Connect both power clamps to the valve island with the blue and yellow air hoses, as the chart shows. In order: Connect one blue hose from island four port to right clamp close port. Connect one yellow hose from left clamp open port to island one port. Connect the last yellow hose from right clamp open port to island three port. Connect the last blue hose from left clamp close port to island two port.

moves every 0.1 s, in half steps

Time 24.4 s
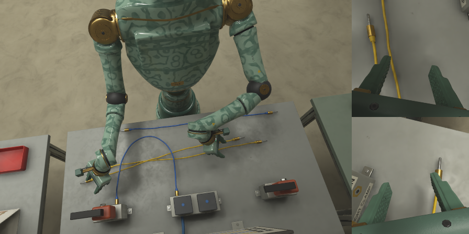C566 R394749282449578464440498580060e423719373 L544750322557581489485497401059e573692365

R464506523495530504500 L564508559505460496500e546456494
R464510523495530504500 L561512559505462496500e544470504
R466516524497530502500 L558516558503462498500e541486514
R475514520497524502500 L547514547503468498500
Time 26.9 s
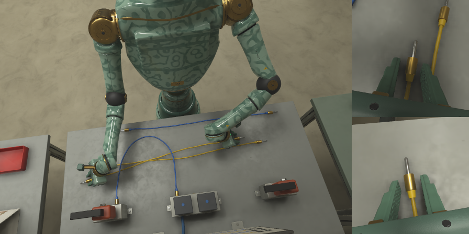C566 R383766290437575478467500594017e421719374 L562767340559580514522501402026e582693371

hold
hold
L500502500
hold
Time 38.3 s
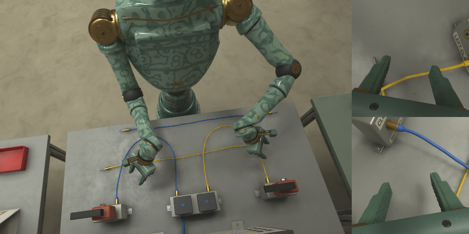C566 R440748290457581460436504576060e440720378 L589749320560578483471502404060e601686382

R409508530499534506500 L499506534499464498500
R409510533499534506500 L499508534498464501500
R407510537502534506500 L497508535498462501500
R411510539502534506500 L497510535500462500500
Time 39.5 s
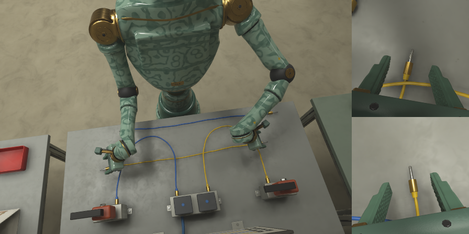C566 R405754304439577484475500597060e433723384 L587754333561578513520501402060e597691381

R500516500500502500473 L503516500498506501472
R497534500 L506534501497510500500
R497540500500502500500 L507542502499510498500
R497538500 L503540500500508500500
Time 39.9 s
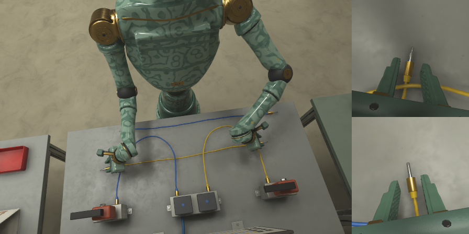C566 R405761304438577485477500597033e432723384 L589761333562578509514500401032e596693382

R499530498 L500532500
R500522500500500500500 L498522501498504501500
R501514502 L498514501
R501510502 L501510502500500500500
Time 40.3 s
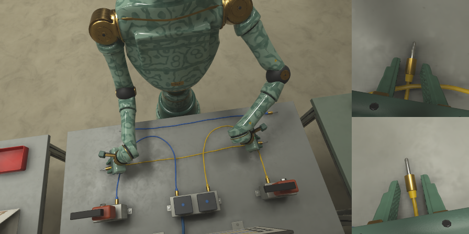C566 R405765304438577485477500597033e431723384 L589766333562578507512500401032e594695383

R500508500 L500508500
R500508500 L498508501
L498504501
hold
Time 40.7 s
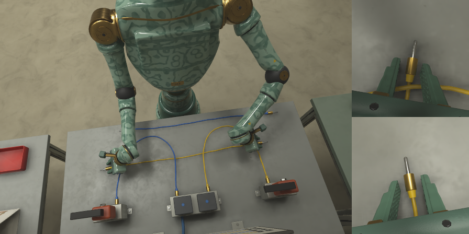C566 R405766304438577485477500597033e430723384 L589767333562578508512500401032e594696383

hold
R500504500500500500468 L500502500500500500469
hold
hold
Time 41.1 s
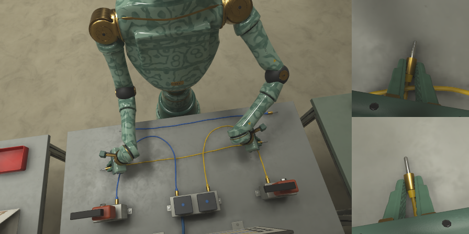C566 R405766304438577485477500597014e430723384 L589767334562578508513500401015e594696383

R500504500
hold
hold
R500492503502498499500 L497492510498502501500
R499480506502494499500 L495480527500506503500
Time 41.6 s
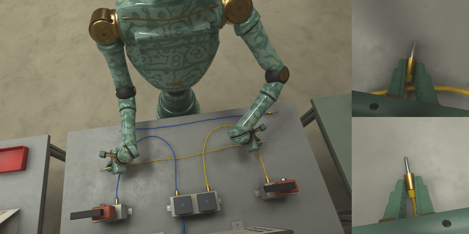C566 R405766304438577485476500597014e430724384 L588766334562578507512500401015e594696384

R501462507501488502500 L489466554502510503500
R501452507504482505500 L482460578505516503500
R502452503504474505500 L475460591507524505500
R503454495505470506500 L469462590509530505500
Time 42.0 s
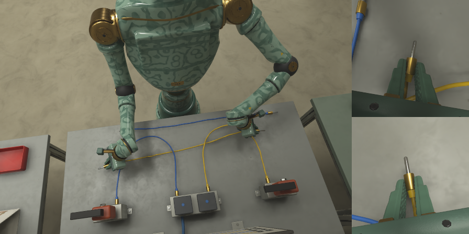C566 R406757305439576478463498593014e429725388 L584758349560580500499502400015e604692393

R503458490505468506500 L464464581511534507500
R500462487507464505500 L462468568511534507500
R499466486505464506500 L459472552509536505500
R499470483505464506500 L457474536509536505500
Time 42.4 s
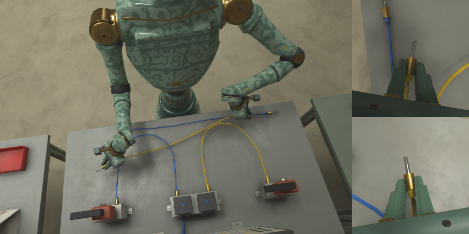C566 R406748302443574466441491580014e422725390 L576751364554583490472507404015e609689399

R498474481505464506500 L454476519508536504500
R500476480504464505500 L448478502507538502500
R498478478504464505500 L443480486505538503500
R497480477501464504500 L438480470502538503500
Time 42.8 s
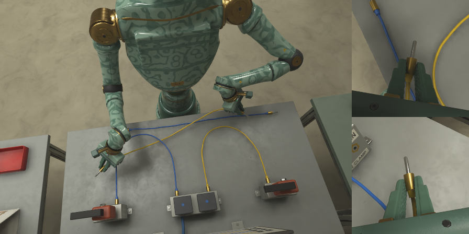C566 R406743298450573454422485561014e412724390 L565746365548586480446511416015e607691397

R496482475500462503500 L432482452500538503500
R495486474501464502500 L427484436498536501500
R496490475501466502500 L424486422494534502500
R496492475502470499500 L423488415492532503500
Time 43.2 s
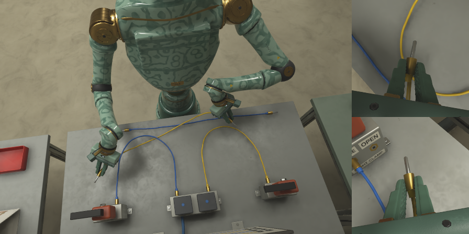C566 R405740292463573442409483538014e400720389 L550743351540586468426509434015e598694386

R497496477500472497500 L425492414491530505500
R498498478500474497500 L425494411489528506500
R498502481500478497500 L425498411489526506500
R498504481500480497500 L427500410487524505500
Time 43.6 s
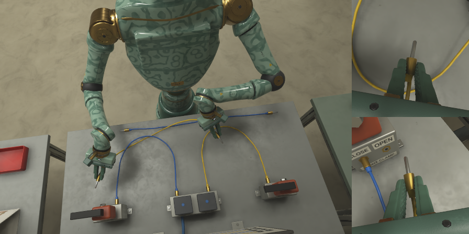C566 R405740288475574437403484519014e392715387 L533742332530584455414504450015e587696376

R501508482500480497500 L427502410488524507500
R501510482502480496500 L427504410488522507500
R501512482502480496500 L428506411489522509500
R502514480502482496500 L428510411487522510500
